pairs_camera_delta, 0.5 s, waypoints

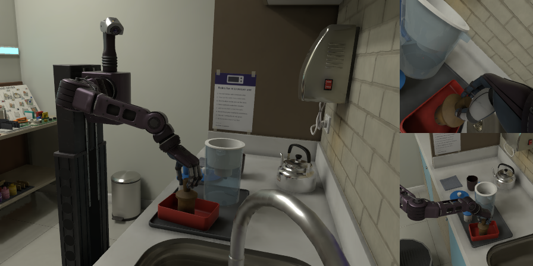R -36 147 920, -4 97 24, 97 10 -23, 23, tips 13 20 105, 18 56 106, 3 57 105, -10 49 102, -23 51 92. Camera 1360, 4 -97 -23

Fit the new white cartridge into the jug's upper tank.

position x=+0 y=+0 z=+0 grip=+15 thumb thumb_x=-1 thumb_y=-6 thumb_z=-1 index index_x=-1 index_y=+8 index_z=-1 middle middle_x=+0 middle_y=+8 middle_z=+0 ring ring_x=+0 ring_y=+16 ring_z=+0 little little_x=+0 little_y=+15 little_z=+0
